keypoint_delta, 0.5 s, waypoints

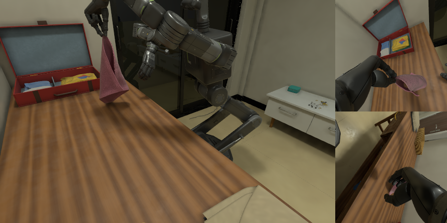R -141 351 1001, -59 81 -1, 31 21 -93, 36, tips 15 21 124, 21 73 125, 4 72 125, -12 73 122, -27 75 109. L -276 104 850, 7 100 -5, 85 -8 -52, 0, tips 13 -37 126, 23 -49 125, 7 -53 127, -10 -43 56, -22 -42 51. Base. Camera 471, 0 51 86, 100 0 0

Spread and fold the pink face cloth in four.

R492490502498500497500497488m500500500r499501500l500500501 L503483475500500511496499501t503481494i498506498m499509496r500500500l500500500
